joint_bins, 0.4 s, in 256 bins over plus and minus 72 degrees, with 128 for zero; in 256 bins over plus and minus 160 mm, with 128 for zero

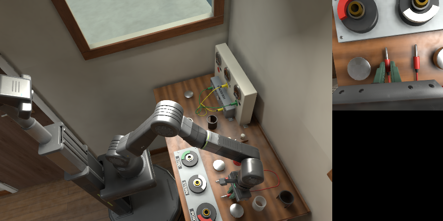R joints 28 48 68 -7 79 -21, 494 -328 888, -28 2 -96, 8 100 0, 12. Torso joints 395. Camera 296 -598 1940, 3 62 -79, 96 -25 -16

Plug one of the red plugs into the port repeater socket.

125 128 113 124 144 114 1 128
